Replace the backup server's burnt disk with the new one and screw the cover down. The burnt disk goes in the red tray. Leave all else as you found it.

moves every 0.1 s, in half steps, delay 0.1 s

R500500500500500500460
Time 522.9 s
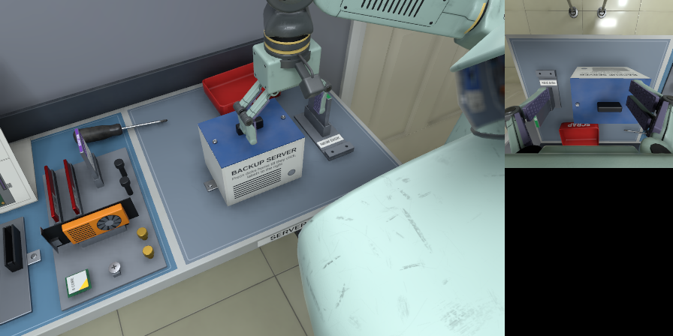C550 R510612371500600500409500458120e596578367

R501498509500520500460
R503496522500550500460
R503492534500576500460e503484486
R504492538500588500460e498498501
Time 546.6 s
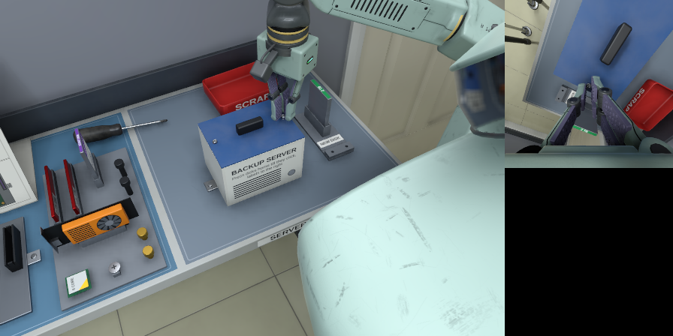C550 R511618386500600500408500540008e595587373

R493500500500370500500e493500504
R493500500500374500500e492500505
R493500497500374500500e496494501
R495500496500372500500e497494499
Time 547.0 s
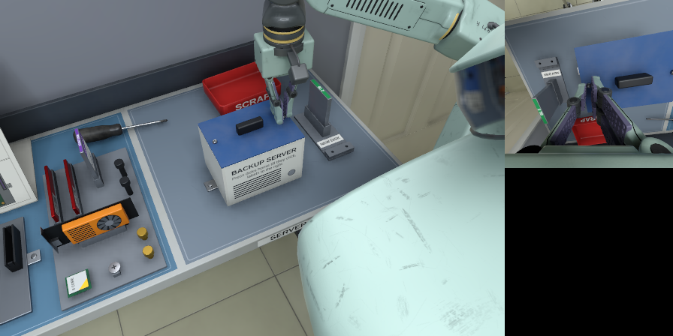C550 R509618386500600500412500452008e594586374

R495500496500372500500e494506506
R497500495500374500500e494506506
R498500494500374500500e500498500
R500500493500374500500e499496498
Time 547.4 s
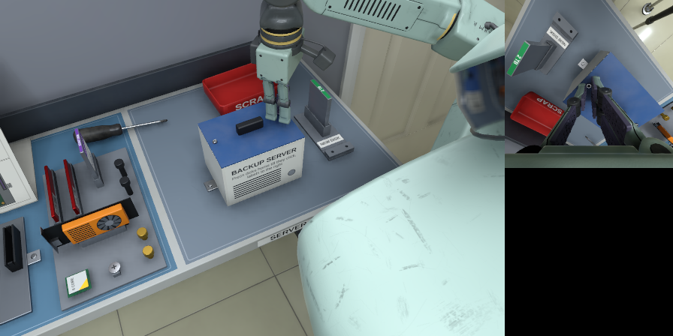C550 R508618385500600500494500400008e593586374

R500500493500372500500e503498498
R503498493500374500500e501506502
R504498495500370500500e503506501
R506498494500370500500e505502497
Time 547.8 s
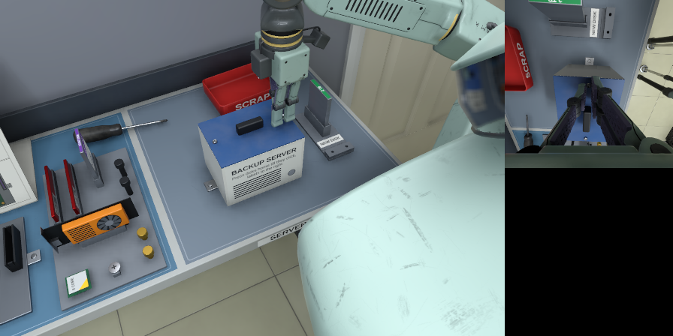C550 R509618384500600500567500425008e593587374

R505498497500374500500e505500497
R506498498500374500500e503502498
R507498500500370500500e505502497
R507498500500372500500e505500497
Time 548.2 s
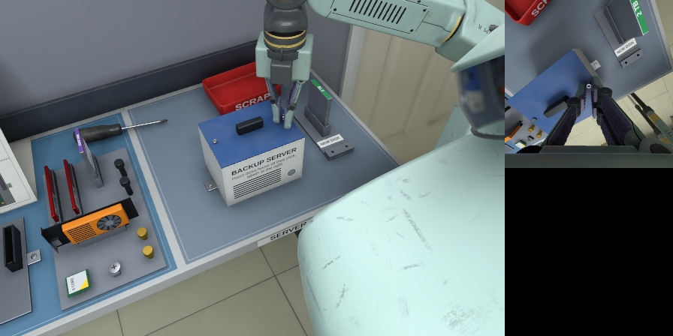C550 R510618383500600500600500505008e595588374

R507498503500372500500e503500498
R505498504500372500500e502510503
R505498504500370500500e500514507
R503498505500382500500e490528518
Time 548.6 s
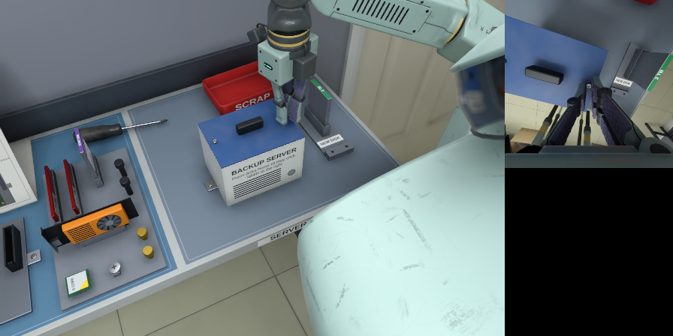C550 R511618384500600500548500588008e595589374

R502498503500424500500
R501498502500470500500
hold
hold
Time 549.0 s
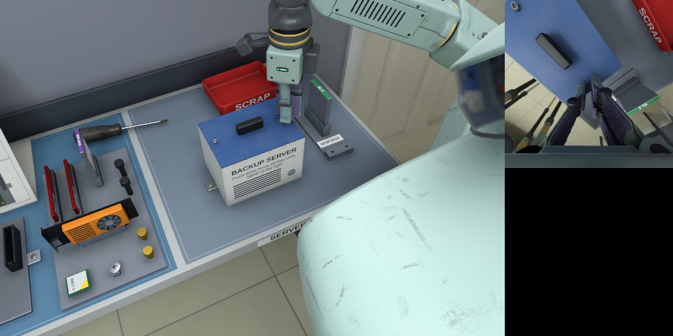C550 R511618384500600500527500596008e594593377

R499498498501520502510
R499500498501542502500e509476485
R498498497500566500500
R497500495500584500500e512450468
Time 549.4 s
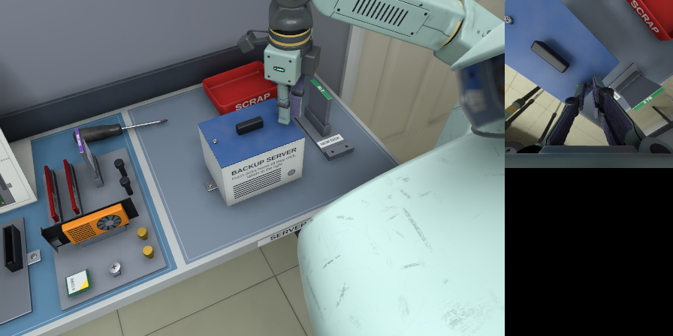C550 R511618384500600500557500582018e595589374

R495500496500604500500e513438458
R495500496500618500500e510428450
R493500497500628500500e503448465
R494500499500628500500e499484491
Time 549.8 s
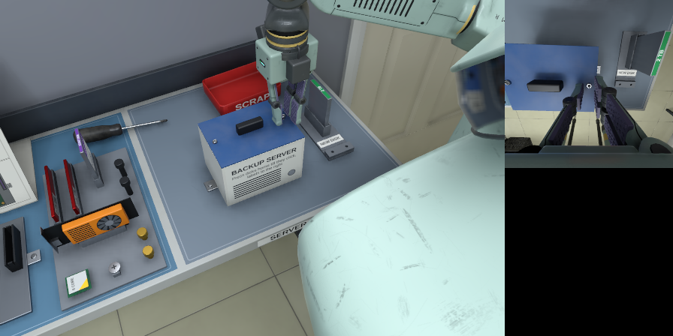C550 R510618383500600500597499524018e596576366

R493500500499628503500e496506508
R492500503501630502500e496506508
R494500502500628500500e494502506
R496500505500628500500e493498504
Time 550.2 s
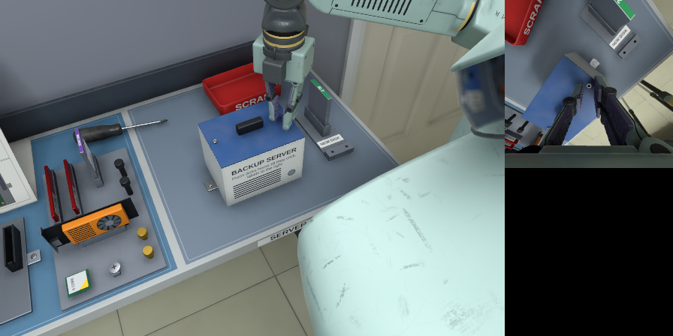C550 R509618383500600500579500439018e596577367

R497500507500628500500e495498503
R497500507500630500500e495500503
R497500507500628500500e496504505
R500500507500630500500e497508507
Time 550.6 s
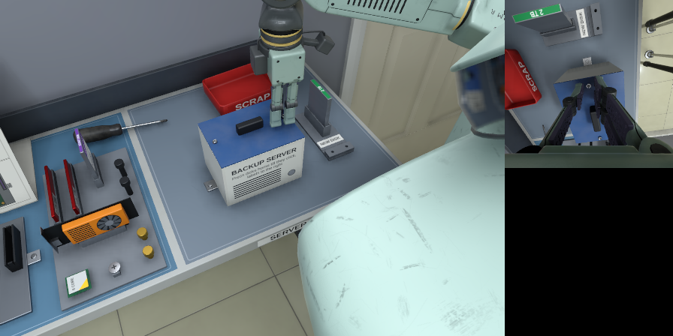C550 R508618385500600500490500401018e595577368

R503500508500626500500e500510507
R504500507500628500500e503498498
R503500505500628500500e503494493
R505500504500628500500e504498495
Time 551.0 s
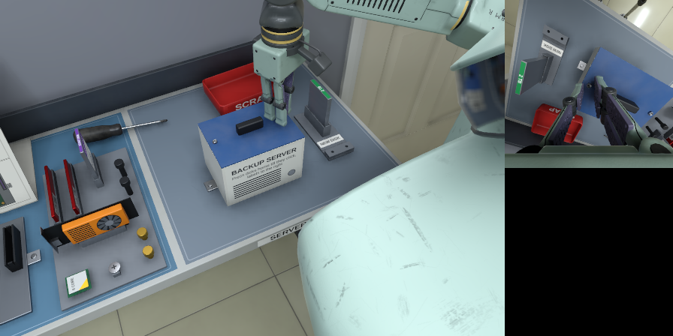C550 R509618386500600500422500438018e595577368

R507500503500626500500e504506499
R508500502500628500500e508504497
R506500498500624500500e507492488
R506500498500628500500e507490488
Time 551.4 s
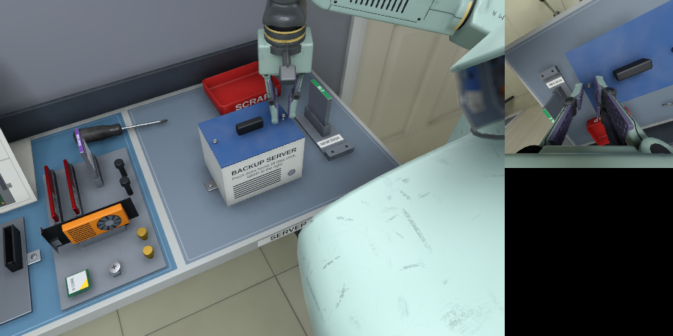C550 R510618386500600500405500533018e596577367

R507500496500626500500e506498494
R506500494500626500500e507500496
R504500495500628500500e506484484
R502500496500620500500e505486485
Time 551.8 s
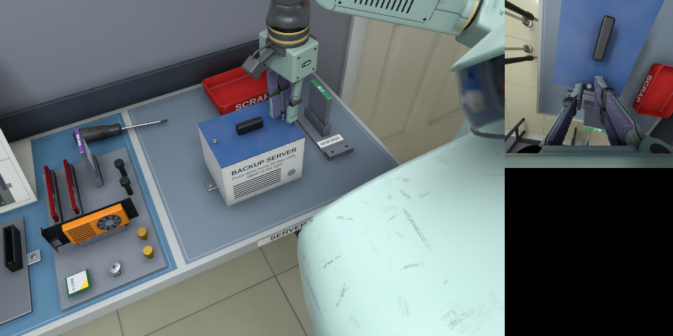C550 R511618385500600500466500594018e597576365

R502500496500580500500e501496494
R501500497500532500500
hold
R500500500500500500500
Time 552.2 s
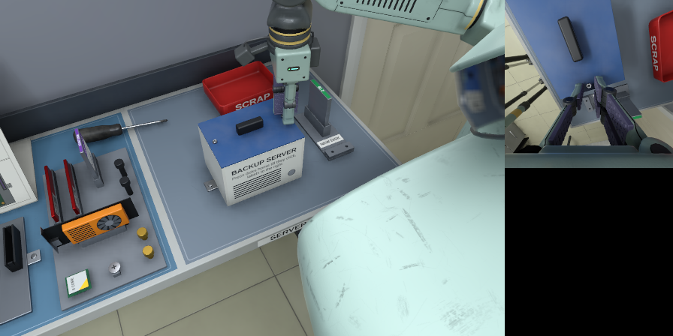C550 R512618385500600500489500599018e597575364

R500500500500496500482
R499500503500480500500
R499498503500460500500
R498500504500436500500
R498500504500414500500
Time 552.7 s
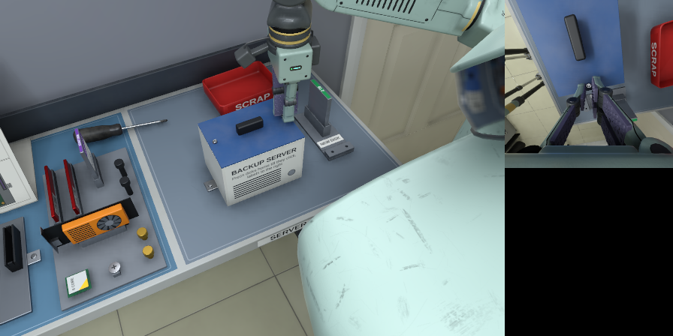C550 R511618385500600500464500593009e597580367

R496500505500394500500
R495500503498382501500e490538528
R492500503498376501500e494506509
R492500503500372500500e496490498
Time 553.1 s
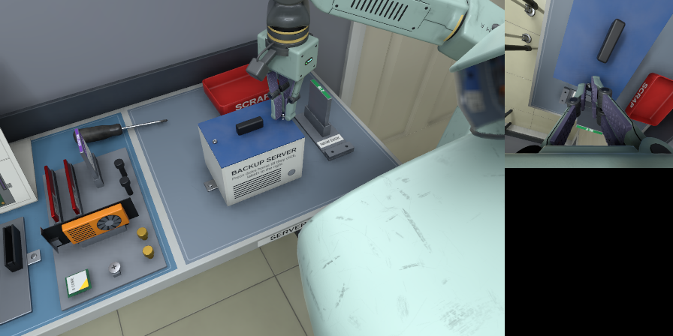C550 R511618386500600500413500550008e595587373

R493500500500370500500e493500504
R492500498500370500500e493500504
R493498497500372500500e497496502
R495498496500374500500e497494499
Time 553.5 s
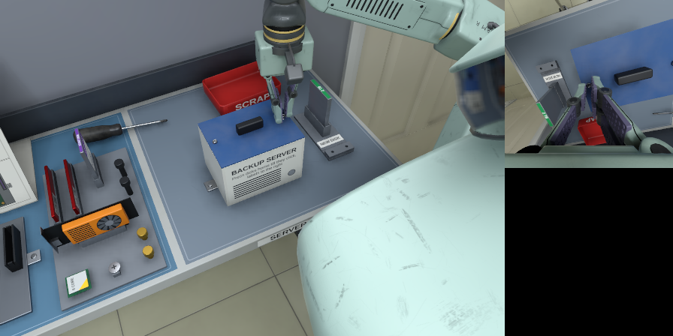C550 R509618386500600500408500462008e593586374

R494500494500374500500e497496499
R496500493500372500500e496504505
R497500492500370500500e498504504
R500500493500370500500e501496497
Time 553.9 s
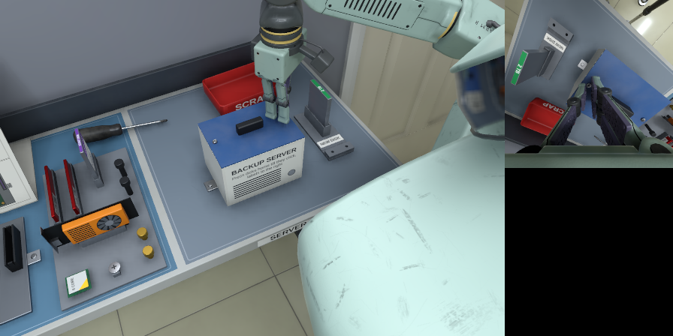C550 R508618385500600501472501404008e593586374

R500498493500374500500e502498496
R503498493500374500500e502502499
R504498495499374498500e501504502
R504498495500374500500e504504499
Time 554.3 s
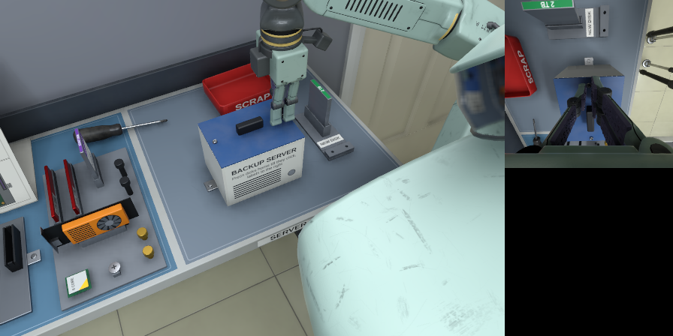C550 R509618384500600500566500425008e593587374

R505498497500372500500e507500496
R506498498500374500500e504504499
R507498500500370500500e504506499
R507498500500370500500e504506499
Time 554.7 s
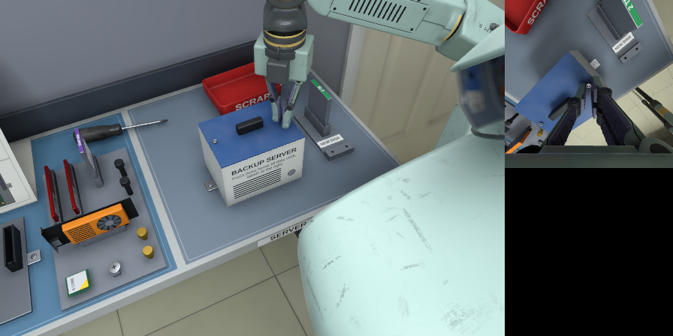C550 R510618383500600500600500494008e594588374

R507498503500374500500e503502498
R505498504500372500500e501510504
R503498505500372500500e498514508
R503498505500380500500e492528517
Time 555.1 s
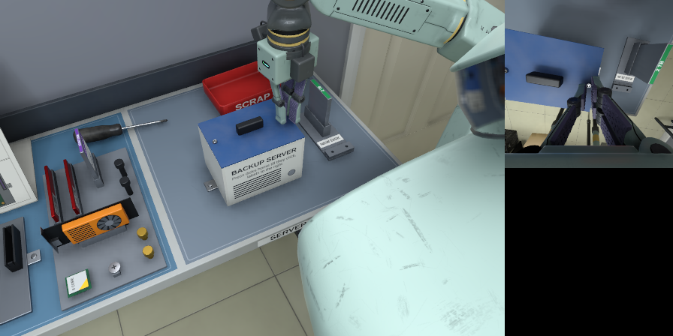C550 R511618384500600500567500574008e595590374

R501498504500422500500
hold
R500498500501496502500
R500500500501500502500
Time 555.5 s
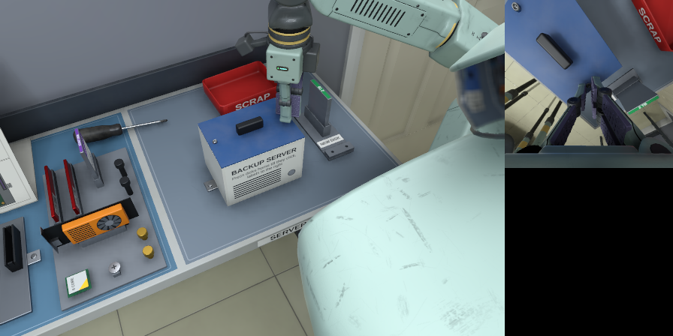C550 R512618384500600500527500596008e594593377

hold
R499498498500504500510
R499500498500520500500e508472483
R499500498500536500500
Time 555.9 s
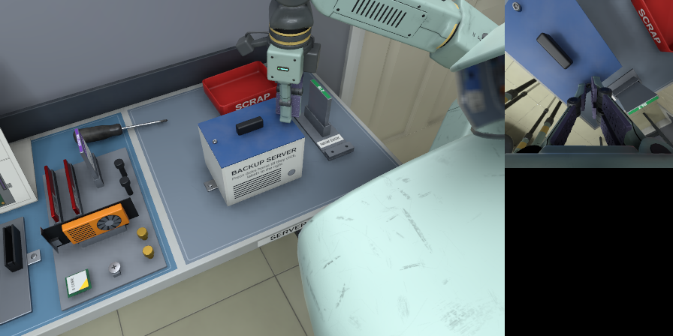C550 R511618384500600500529500596012e594592376

R501500497500540500500e510468479
R499500498500542500500
R498500497500570500500e510458472
R495500496500602500500e510438457
